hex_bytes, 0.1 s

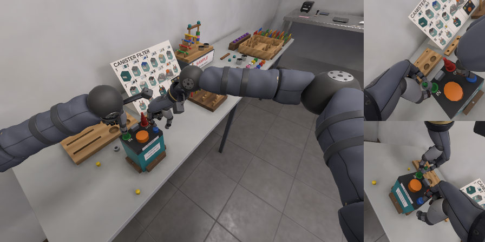R -78 430 397, 0 100 -1, -98 0 18, 17, tips 15 24 124, 15 70 125, 7 43 74, -10 40 66, -22 39 60. L -209 418 375, 0 100 0, 51 0 -86, 12, tips 15 -27 124, 15 -64 126, 7 -43 74, -10 -40 66, -22 -39 59. Base. Head -6 46. Camera 622, 0 72 70, 100 0 0

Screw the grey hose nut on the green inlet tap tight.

800800800800800800D12800800800800800800800800800800800800800800800800800800800800800FFF8077D47F08078217F68008007F38008007F38008007F3800800800800800
